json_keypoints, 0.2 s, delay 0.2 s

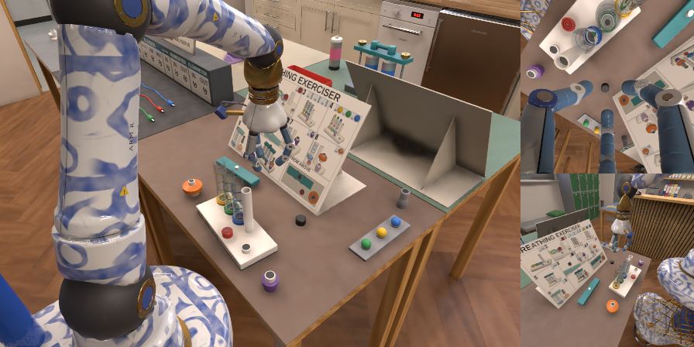R 474 136 189, 0 1 -100, 99 16 0, 42, tips 0 -29 147, 25 15 147, -25 15 147. Base. Camera 19 -337 658, 54 58 -61, 72 -70 -3
{"arm": {"points": [473.3, 134.7, 308.8, 443.1, 130.6, 188.7, 504.3, 140.6, 189.0], "thumb": [0.0, -28.8, 147.1], "index": [25.2, 14.6, 147.0], "middle": [-25.3, 14.7, 146.7]}, "base": [0.0, 0.0, 0.000]}

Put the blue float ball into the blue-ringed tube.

{"arm": {"points": [473.4, 134.2, 309.0, 443.2, 130.2, 188.8, 504.4, 140.2, 189.1], "thumb": [0.0, -28.3, 147.1], "index": [24.6, 14.1, 146.9], "middle": [-24.8, 14.2, 146.7]}, "base": [10.0, -27.5, -0.113]}
